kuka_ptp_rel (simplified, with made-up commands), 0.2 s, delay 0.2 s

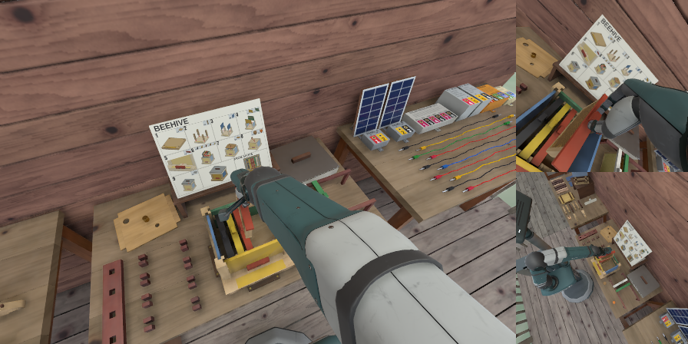R joints -91 19 108 15 -2, 38 564 325, 2 0 -100, -4 100 0, 9, tips 18 28 124, 16 60 125, 6 45 63. Torso joints 689. Base. Head 70 53. Camera -37 243 873, 21 57 -79, 94 -35 0

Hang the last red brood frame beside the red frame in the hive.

PTP_REL {A1 -0.27, A2 -0.01, A3 -0.01, A4 0.02, A5 0.14}
GRIP(0.0)
SET_thumb({thumb_x -1.3, thumb_y 0.8, thumb_z -0.6})
SET_base({forward -0.9, left 0.0, turn_left -0.04})
